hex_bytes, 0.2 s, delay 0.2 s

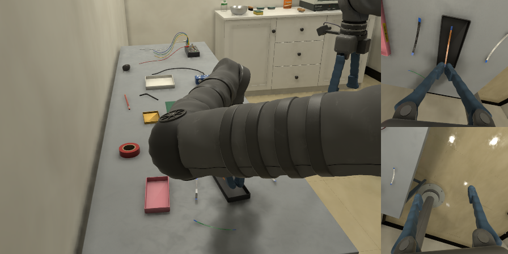R 424 369 954, 0 100 0, 71 0 71, 124. L 95 507 716, 6 98 -21, 97 0 26, 2. Camera 1353, -1 44 90, 100 3 0

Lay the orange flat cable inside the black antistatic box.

80080080080080080000080080080B800800800FFF
